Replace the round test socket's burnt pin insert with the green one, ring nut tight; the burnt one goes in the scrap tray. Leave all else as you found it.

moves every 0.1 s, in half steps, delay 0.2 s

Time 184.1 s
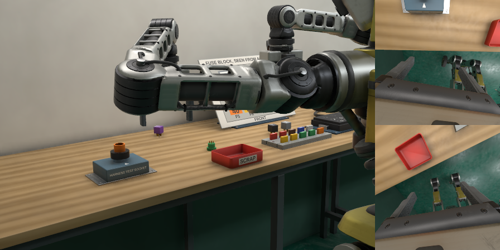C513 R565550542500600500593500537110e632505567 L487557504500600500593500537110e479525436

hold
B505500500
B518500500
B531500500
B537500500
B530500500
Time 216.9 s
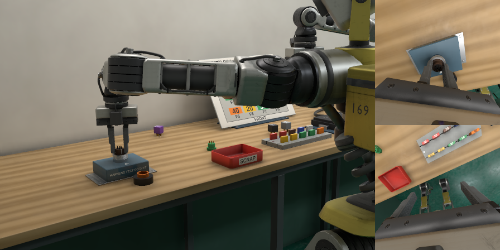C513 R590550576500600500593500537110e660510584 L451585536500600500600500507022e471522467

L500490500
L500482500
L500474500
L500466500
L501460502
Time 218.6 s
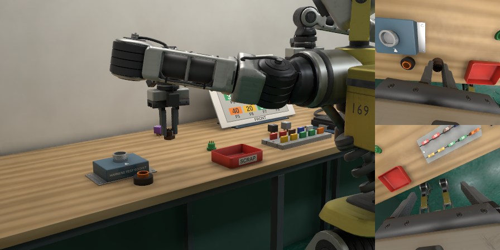C513 R590550576500600500593500537110e660510584 L492575547500600500588500547022e472514480

L608514528502470499500e524474575
L606518528501470497500
L601522528502470499500
L596532527502470499500
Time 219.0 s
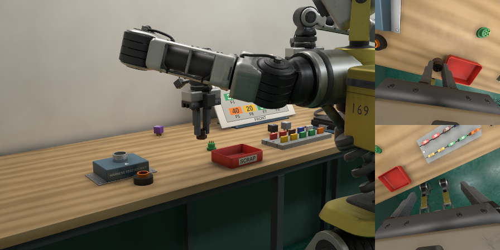C513 R590550576500600500593500537110e660510584 L516578553499600500576501565022e478509497

L577536521500470500500
L549536512499470498500
L523528506502476499500
L507514503502488499500
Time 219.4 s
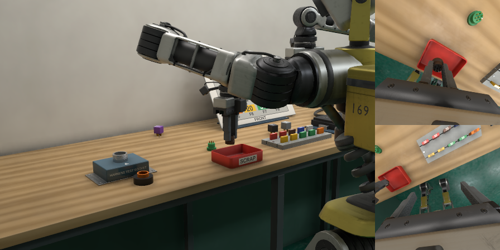C513 R590550576500600500593500537110e660510584 L535586558500600499557501582022e485510512

hold
hold
hold
L497512499
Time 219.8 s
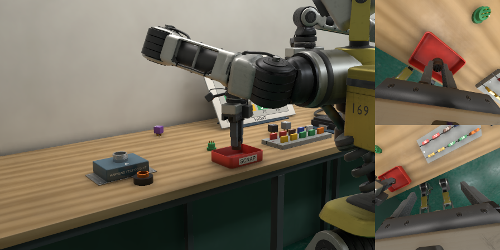C513 R590550576500600500593500537110e660510584 L536588559500600500553500585022e485511513

L497524499e501506504
L500530500e503508508
L503530501e504510509
L500528500
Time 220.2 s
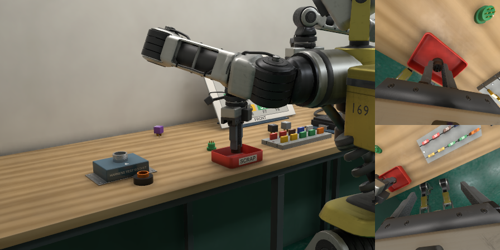C513 R590550576500600500593500537110e660510584 L536592559500600500553500585022e486512514

L500524500
L500516500
L500506500
hold
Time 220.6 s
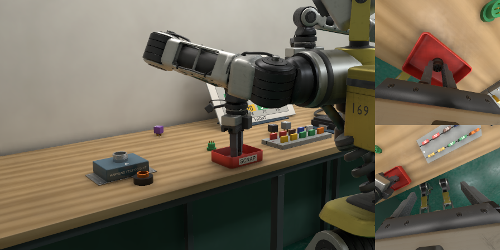C513 R590550576500600500593500537110e660510584 L536597559500600500553500585022e486514515

hold
L500504500500500500526
hold
hold
hold
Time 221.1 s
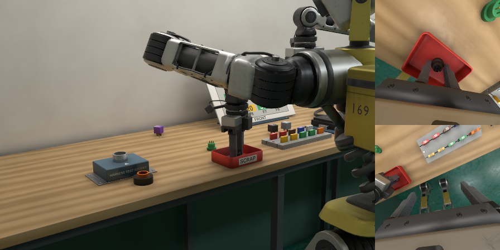C513 R590550576500600500593500537110e660510584 L536597559500600500553500585048e486514515

L500486500
L500462500
L490450517500486500500
L472452548500464500500
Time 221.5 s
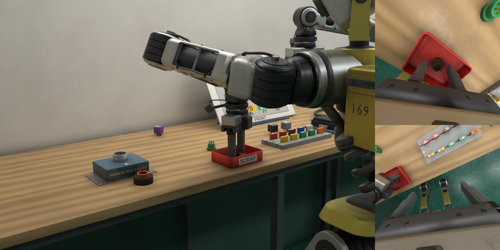C513 R590550576500600500593500537110e660510584 L536592559500600500552500585048e486513514

L458466577500446500500
L451484591500438500500e522498529
L449498592500436500500e527506537
L450506590500438500500e530516540
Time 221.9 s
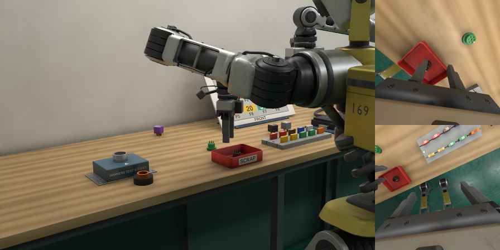C513 R590550576500600500593500537110e660510584 L527586576500600500514500599048e488511517

L458516577501438502500e530518538
L471522553501436502500e525516529
L484518530503450501500
L493510512
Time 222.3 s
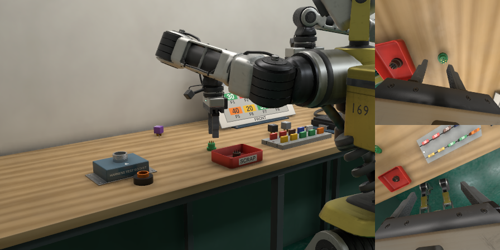C513 R590550576500600500593500537110e660510584 L519589590500600499467500595048e495514525

L497504502500496500500
L500500500500500500500
hold
hold
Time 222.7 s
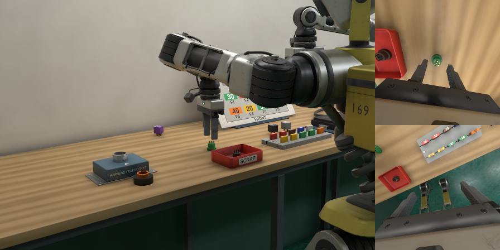C513 R590550576500600500593500537110e660510584 L518590591500600500462500593048e495515526

L502510499500502500500
L504520499500504500500
L504526499500504500500
L500526500500504500500
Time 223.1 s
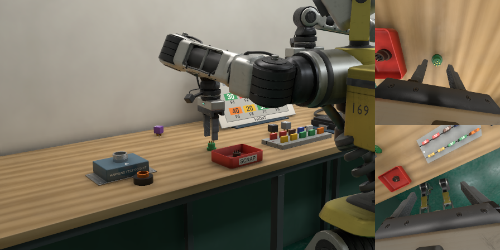C513 R590550576500600500593500537110e660510584 L519592591500600500464500593048e495516526

L500524500
L500522500
L500512500
hold
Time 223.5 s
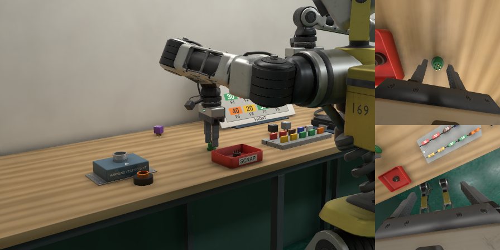C513 R590550576500600500593500537110e660510584 L519597591500600500465500594048e495519527

hold
L500500500500500500460
L500500500500500500460
L500500500500500500470
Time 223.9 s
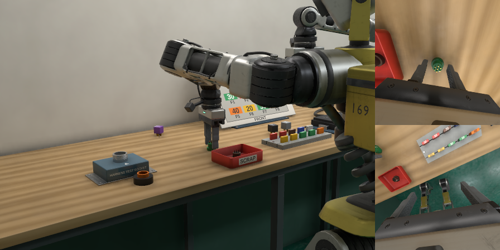C513 R590550576500600500593500537110e660510584 L519598591500600500465500594030e495520527

hold
L500492500
L500476500
L496454498500512500500
L488434489500530500500e489462481
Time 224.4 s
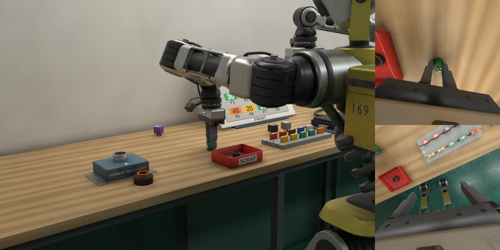C513 R590550576500600500593500537110e660510584 L519596591500600500465500594022e495518526

L472426476500542500500
L451430460500546500500
L436442449498548501500
L429452442498550501500
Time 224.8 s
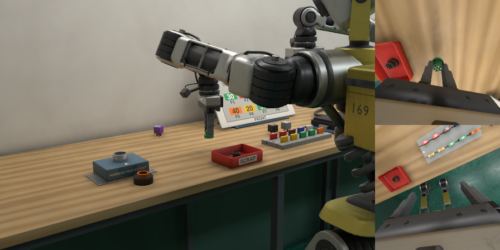C513 R590550576500600500593500537110e660510584 L514583587500600501488499599022e490511519

L424464438498550501500
L420472436500548500500e460498426
L420480436500548500500e464500423
L419486434498550501500e470508426
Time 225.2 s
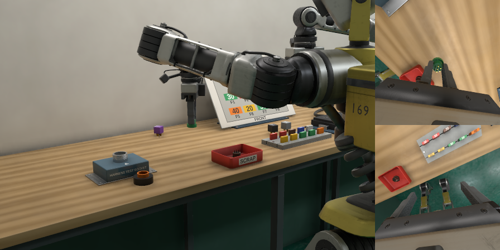C513 R590550576500600500593500537110e660510584 L496572573500600501529499596022e480510502

L417492435498550501500e473514429
L417496435498550501500e477518431
L419500434498550501500e482520430
L419504434498550501500e487520434
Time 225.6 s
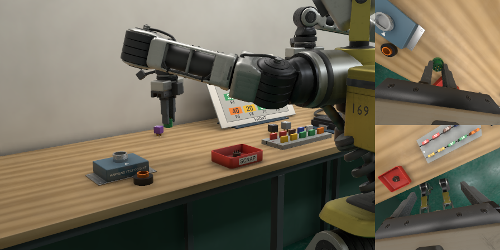C513 R590550576500600500593500537110e660510584 L481570560500600501559499581022e474512486

L417512435498550501500
L419518437500550500500
L429526442500550500500
L444532453498550501500
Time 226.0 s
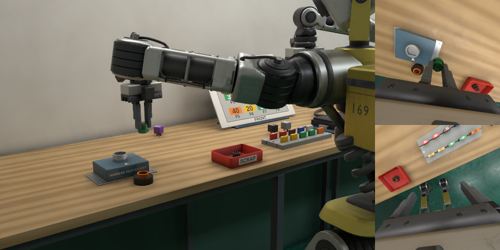C513 R590550576500600500593500537110e660510584 L463572546500600500584500554022e471518472

L460534469498550501500
L477530484500550500500
L491520494500538500500
L499508498500518500500
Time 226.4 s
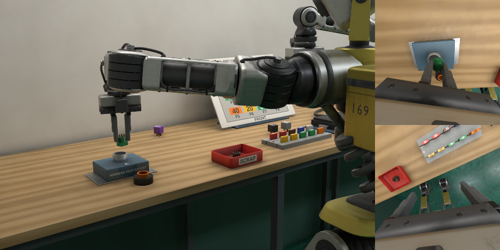C513 R590550576500600500593500537110e660510584 L452579537500600500598500519022e471522467

hold
hold
L500504500
L500508500
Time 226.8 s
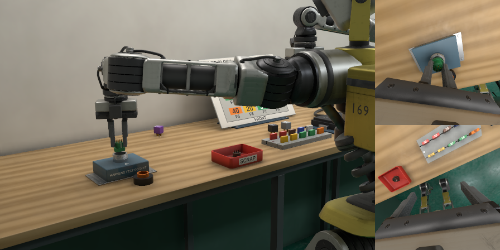C513 R590550576500600500593500537110e660510584 L451580536500600500600500507022e471522467

L500510500
L500512500
L500514500
L502514499
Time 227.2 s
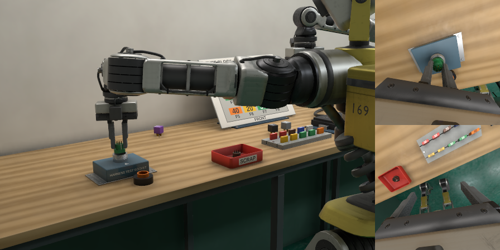C513 R590550576500600500593500537110e660510584 L451583536500600500600500507022e471523467

hold
hold
L500512500
L500518500
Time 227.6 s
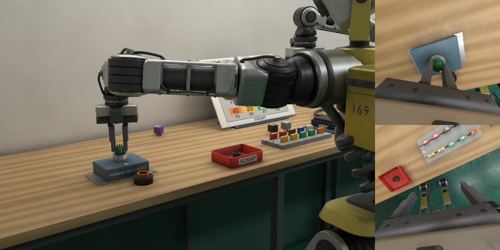C513 R590550576500600500593500537110e660510584 L451584536500600500600500507022e471523467

L500522500
L500526500
L500530500e501496504
L500538500e499502503
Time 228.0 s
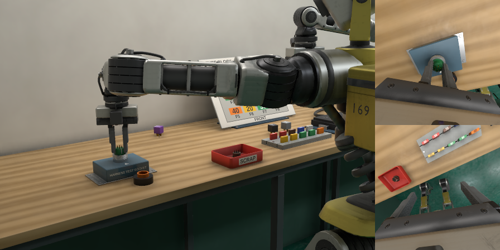C513 R590550576500600500593500537110e660510584 L451585536500600501600500507022e471523467

Le499506503
hold
hold
hold
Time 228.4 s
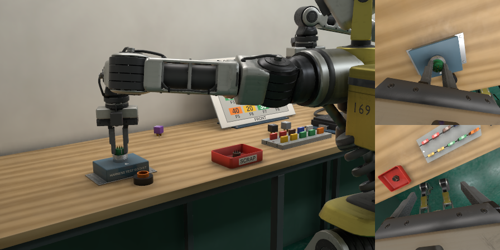C513 R591550576500600500593500537110e660510584 L451585536500600501600500507022e471522467

L499526498
L499516498
L500506500
L500498500
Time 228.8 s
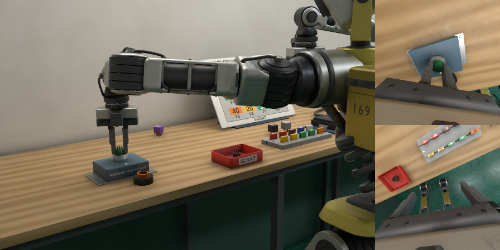C513 R590550576500600500593500537110e660510584 L451585536500600501600500507022e471523467

L500496500
hold
hold
L500496500498500501526
hold
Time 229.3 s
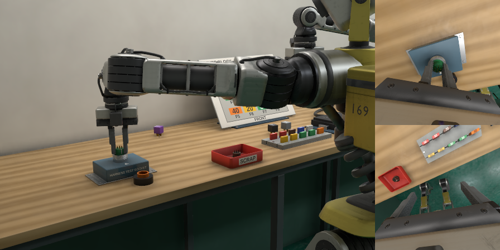C513 R590550576500600500593500537110e660510584 L451585536500600500600500507022e471523467

L502498499500500500500
hold
L500490500
L500470500
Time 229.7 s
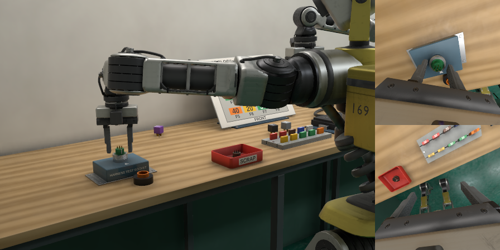C513 R590550576500600500593500537110e660510584 L451585536500600500600500507048e471522467

L513458487500480500500
L534462465500446500500
L553480447500422500500
L564506437500412500500
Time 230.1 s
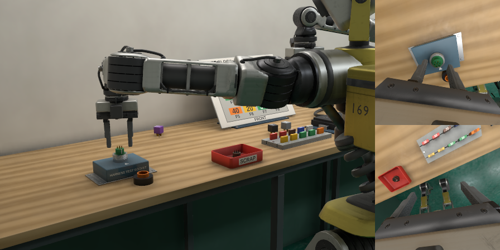C513 R590550576500600500593500537110e660510584 L453578534500600500598500518048e471523463

L559534441500410500500
L547556451499410498500
L532560469501418497500
L516552484502430499500
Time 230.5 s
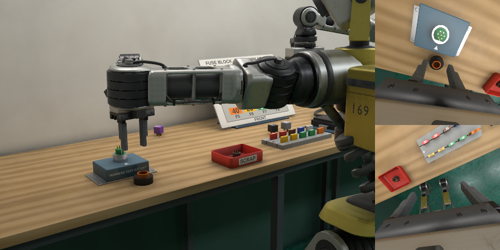C513 R590550576500600500593500537110e660510584 L466581522499600500567500574048e474529449

L504534495500452500500
L500514500499478498500
hold
L500500500500500500500
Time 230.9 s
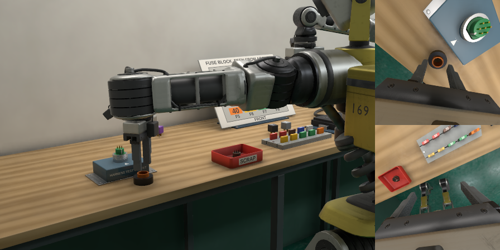C513 R590550576500600500593500537110e660510584 L469591519500600500529500596048e475530447

hold
L500506500
L500516500
L500524500
L500526500
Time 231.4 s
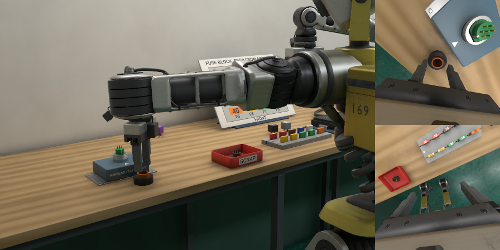C513 R590550576500600500593500537110e660510584 L469592519500600500528500596048e474530447

L502520499
hold
hold
hold
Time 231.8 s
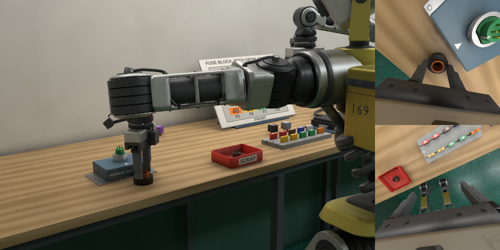C513 R590550576500600500593500537110e660510584 L469596519500600500528500596048e474530448

L498500501500500500460
L500500500500500500460
L500500500500500500470
hold
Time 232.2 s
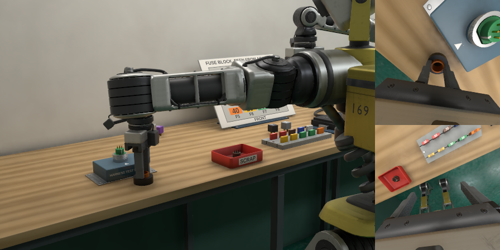C513 R590550576500600500593500537110e660510584 L469596519500600500528500596030e474530448

L500494500
L500482500
L500466500
L500448500500498500500
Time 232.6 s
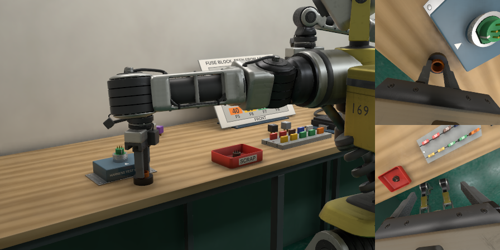C513 R590550576500600500593500537110e660510584 L469595519500600500528500596029e474530447

L496432505500474500500
L491422511500432500500
L479424522500404500500
L464432536500396500500
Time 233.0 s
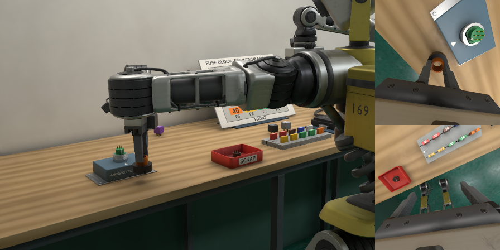C513 R590550576500600500593500537110e660510584 L468581520500600500504500600030e474529448

L452450547500394500500e489464556
L443470555500394500500e489460563
L443490555501394502500e493466561
L454512546501394502500e496478551
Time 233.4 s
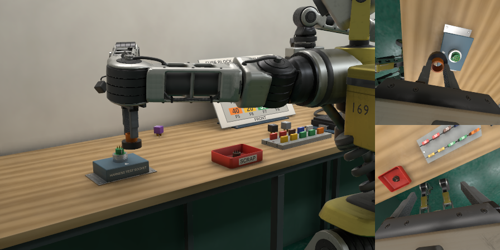C513 R590550576500600500593500537110e660510584 L458569529500600500432500573030e472522459

L470524530501418502500
L487528513501456502500
L497522502
L500510500500498500500
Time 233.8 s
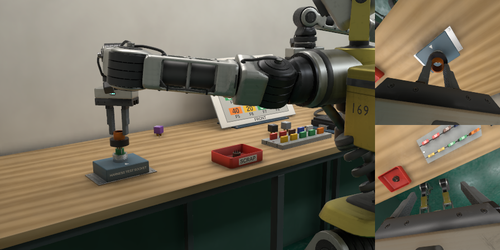C513 R590550576500600500593500537110e660510584 L451574536499600500403500522029e471520467

L500502500
hold
hold
L500504500
L500510500
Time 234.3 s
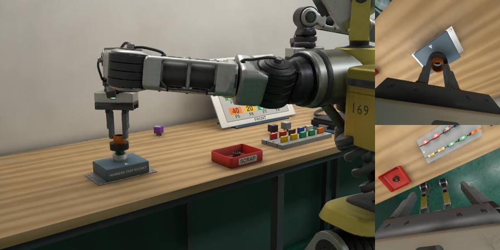C513 R590550576500600500593500537110e660510584 L451575536500600500403500522029e471520467

L500512500
L500510500
L502510499
L502510499
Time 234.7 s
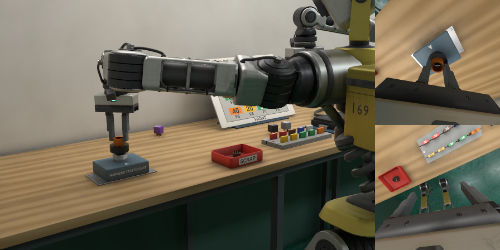C513 R590550576500600500593500537110e660510584 L451577536500600500403500522029e471521467

L500512500
L500512500
L500514500
L500514500
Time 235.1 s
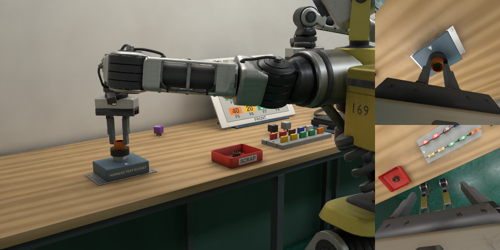C513 R590550576500600500593500537110e660510584 L451580536500600500403500522030e471521467

hold
hold
L500502500502500499535
hold
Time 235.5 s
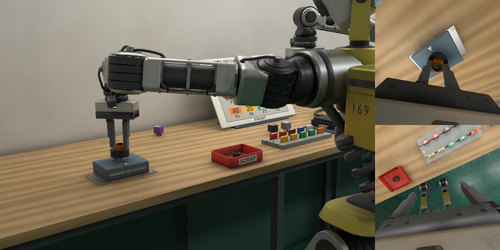C513 R590550576500600500593500537110e660510584 L451581536500600500403500522031e471522467

L500502500500500500500
hold
L500502500
L500512500
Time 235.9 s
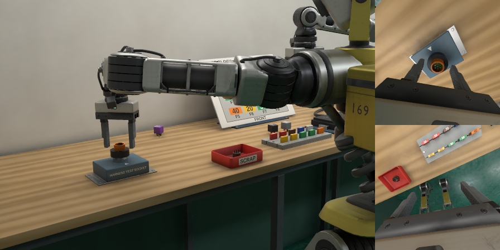C513 R590550576500600500593500537110e660510584 L451581536500600500403500522064e471522467

L500522500
L499528498
L500526500
L500516500
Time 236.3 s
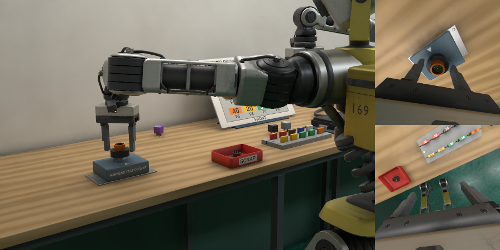C513 R590550576500600500593500537110e660510584 L451585536500600500403500522064e471523467

hold
hold
hold
L500500500500500500460
L500500500500500500460
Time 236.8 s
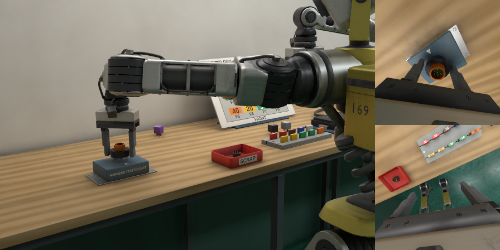C513 R590550576500600500593500537110e660510584 L451587536500600500403500522064e471523467

L500500500500500500460
L500500500500500500490
L500500500500524500490
L500500500500568500490
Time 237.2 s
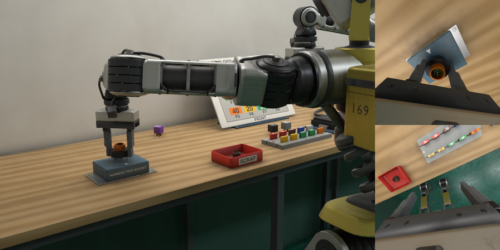C513 R590550576500600500593500537110e660510584 L451587536500600500403500525053e471523467

L500500500500598500500e502494499
L500500500500606500500
L500502500500608500500
L500502500500610500500
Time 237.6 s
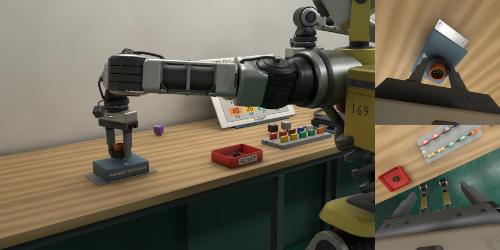C513 R590550576500600500593500537110e660511584 L451587536500600500435500576053e471523467

L500502500500610500500
L500502500500610500500
L500502500500610500500e500498500
L500502500500608500500
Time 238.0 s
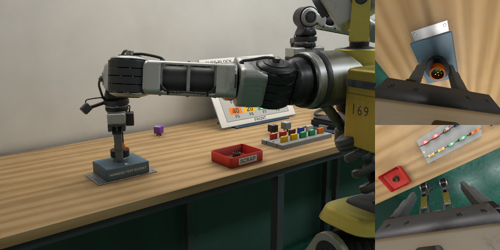C513 R590550576500600500593500537110e660511584 L451587536500600500521500598053e471524467

L500502500500608500500
L500502500501610502500
L500502500501610502500e500498500
L500502500498608501500
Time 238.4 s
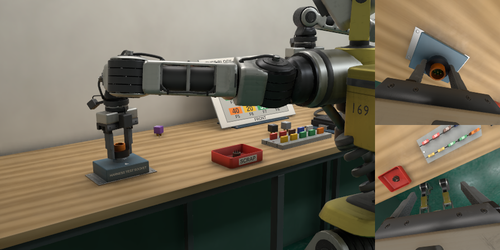C513 R590550576500600500593500537110e660510584 L451588536500600500586500551053e471524467

L500502500498608501500
L500502500498610501500
L500502500500610500500e500500500
L500502500501610502500
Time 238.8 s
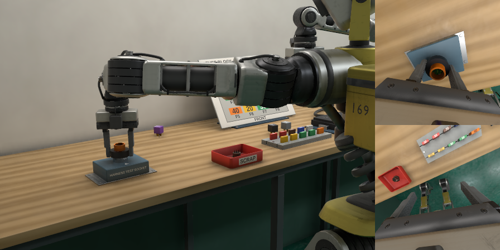C513 R590550576500600500593500537110e660510584 L451588536500600500596500473053e471524467

L500502500501610502500
L500502500501608502500e500500500
L500502500501608502500
L500502500501610502500
